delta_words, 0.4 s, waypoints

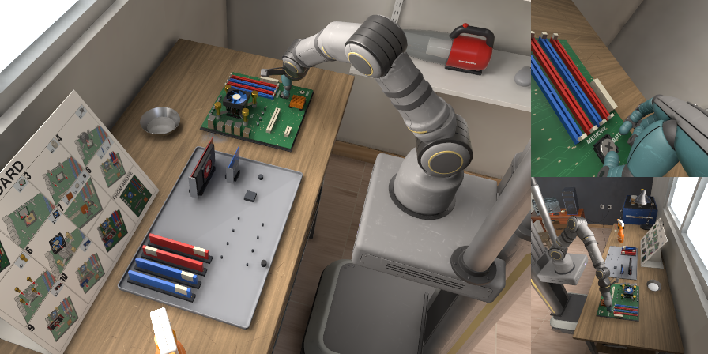R 85 894 1086, -5 100 -3, 4 3 100, 14, tips 14 20 90, 14 58 91, 5 37 62. Base. Camera 926, 2 76 65, 100 -3 0

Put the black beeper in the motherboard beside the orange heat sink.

R left 1 up 5 tipright 1 open 1t500500500i500501501m500500500 B500500500
